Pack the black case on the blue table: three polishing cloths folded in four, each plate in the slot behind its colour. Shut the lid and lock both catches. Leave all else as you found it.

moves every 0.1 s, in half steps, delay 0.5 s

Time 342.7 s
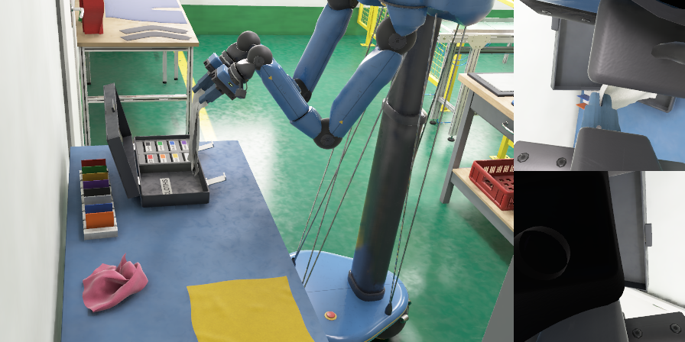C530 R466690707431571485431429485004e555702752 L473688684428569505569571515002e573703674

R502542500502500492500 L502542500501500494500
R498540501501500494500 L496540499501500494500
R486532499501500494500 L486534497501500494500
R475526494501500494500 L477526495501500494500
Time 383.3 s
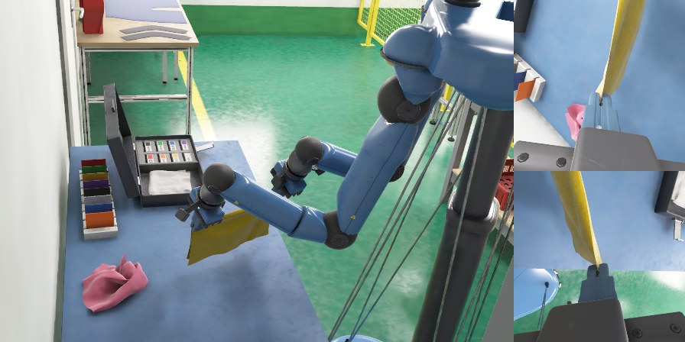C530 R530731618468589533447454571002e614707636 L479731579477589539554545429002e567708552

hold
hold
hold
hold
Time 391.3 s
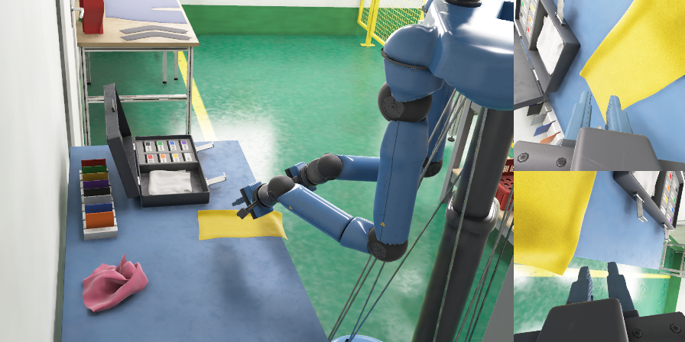C530 R538748659443567549453426547022e647710652 L507748629452567557547574452022e596710546

R491500491509482515500 L523502498511486515500
R493502490509482515500 L522504499510484513500
R493502490509482515500 L520502500509484514500
R493502490508482516500 L520502500509484515500
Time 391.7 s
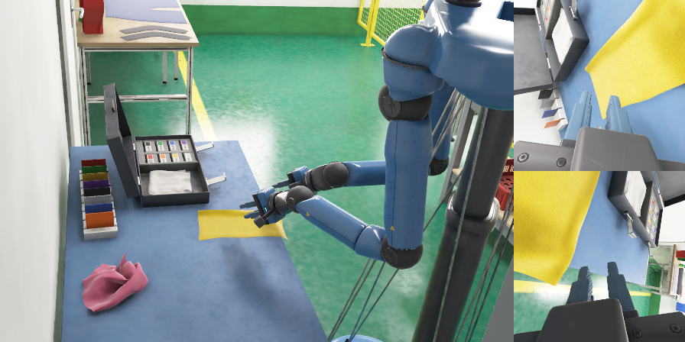C530 R536748658430556545456417534022e652709654 L512748627438556556544583466022e603708538

R497502493507486515500 L515500500509488514500
R498500492504490509500 L512498501507492510500
R497500495503494505500 L504498500503494505500
R499500498
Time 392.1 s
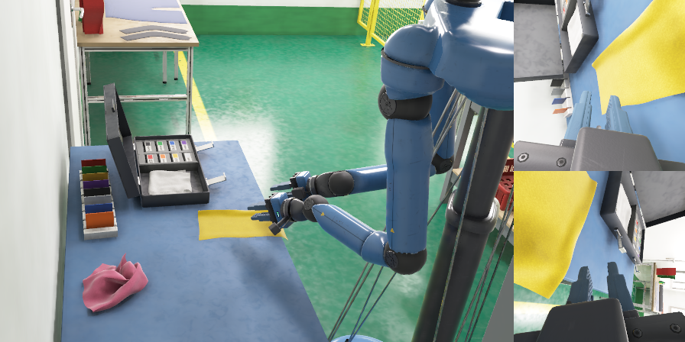C530 R534749655419543539462410522022e656708655 L517749627427544552538590477022e604707532

L500500500
hold
hold
B499497504
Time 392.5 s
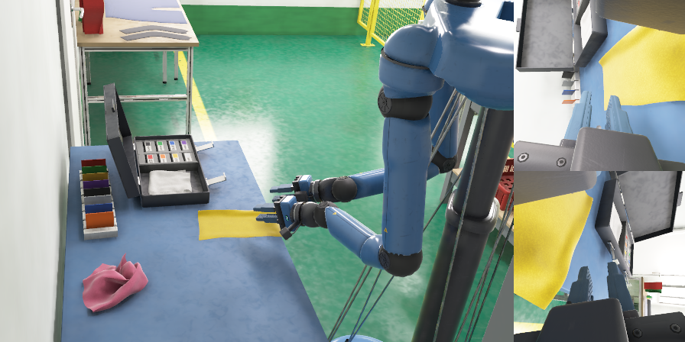C530 R533749654412535532469406515022e659707656 L521749628419535548531594485022e600707529

B498490511
B498483518
B497477525
B495471531
B494465537
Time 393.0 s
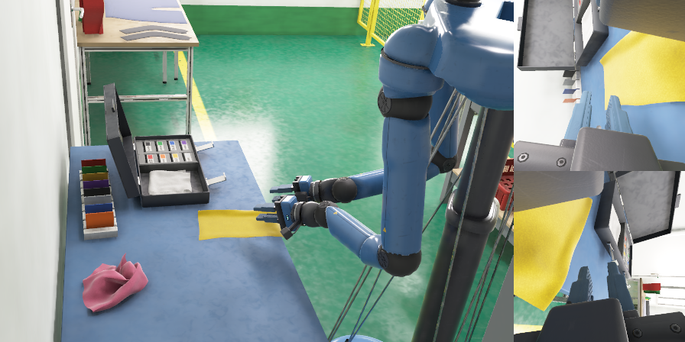C530 R533749653411534532469406514022e659707656 L521749627419534547531594485022e600707529

B494461543
B494457548
B494453552
B494451554
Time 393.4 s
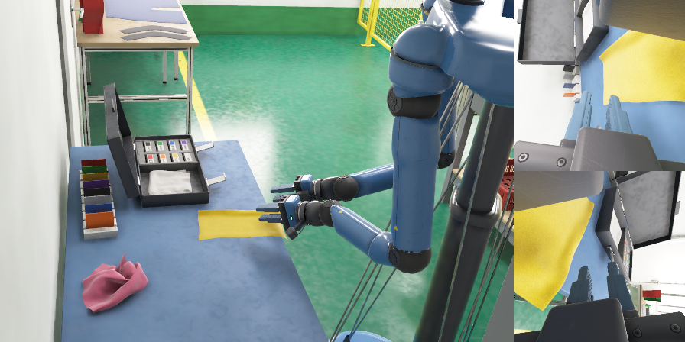C530 R534749654410534526468406512022e659707663 L523749627416534542532594487022e607707533

B494450555
B493448556
B493449556
B494450555
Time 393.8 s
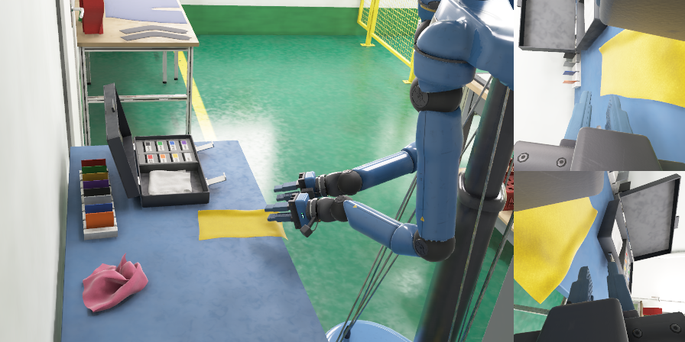C530 R536749656407534511467406507022e658707686 L530749627410534528534594493022e629707550

B494453552
B494456549
R498500500 B494459545
B495463540
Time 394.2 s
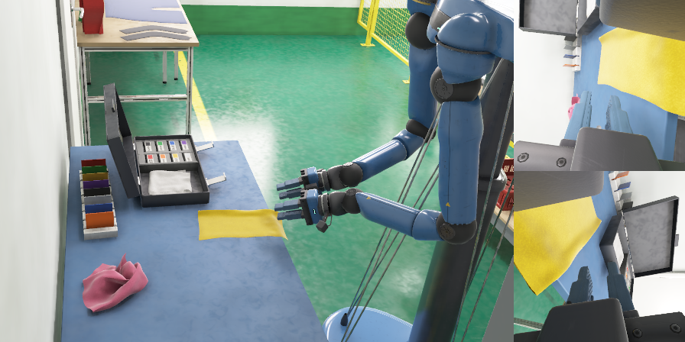C530 R538749658406534497466406502022e655707704 L536749629407534514534594498022e644707565

B495469534
B496476528
B497482521
B498488513
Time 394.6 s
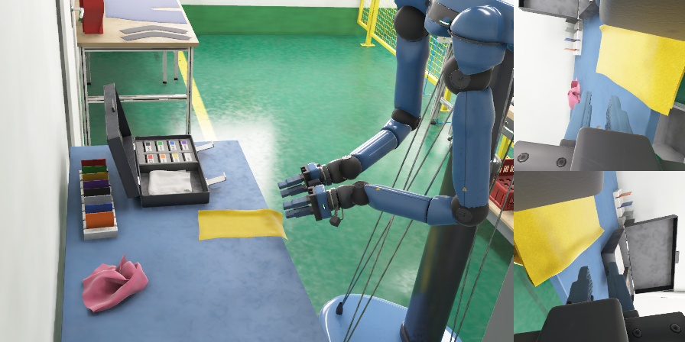C530 R539749661408534482466406497022e647707725 L542749632406534499534594503022e659707586

B499494506
hold
hold
hold
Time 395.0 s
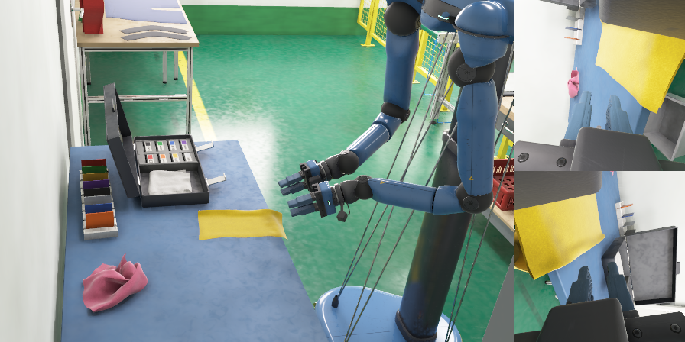C530 R540749663410534473467406494022e641707738 L546749634407534490534594506022e667707601

hold
hold
hold
hold
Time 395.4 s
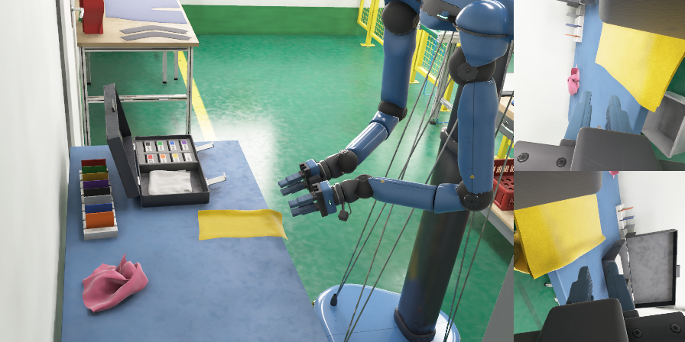C530 R540749662410534471467406493022e639707741 L546749634407534488534594507022e669707604

hold
hold
hold
R508510500499500504538 L508510502499500506538
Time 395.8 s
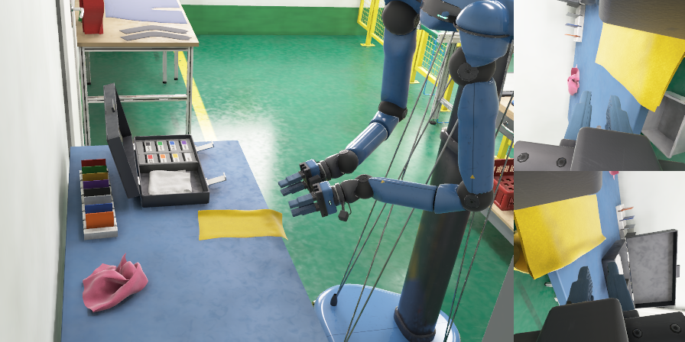C530 R540749663410534471467406493022e639707741 L546749634407534488534594507022e669707604

R516522502498500510500 L516522504497498512500
R522534501496500516500 L523534507496498516500
R527542500496500520500 L525540508496500520500
R525546499495498521500 L521546507495502521500
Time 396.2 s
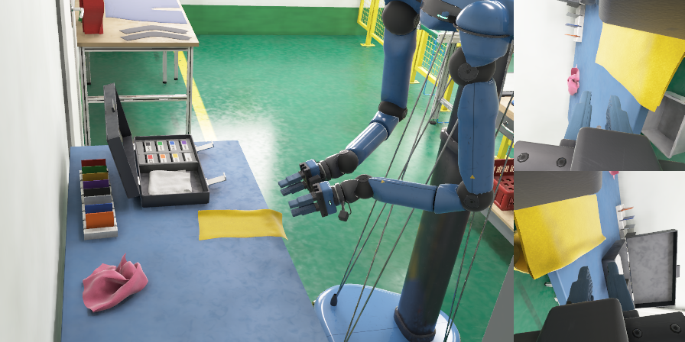C530 R540749662410534471467406493022e639707741 L546749634407534488534594507022e669707604

R517550498496498520500 L515550505496500520500
R509554498496500518500 L509554504496500518500
R505554497496500518500 L503556505496500518500
R503546497495500513500 L499548504499500514500
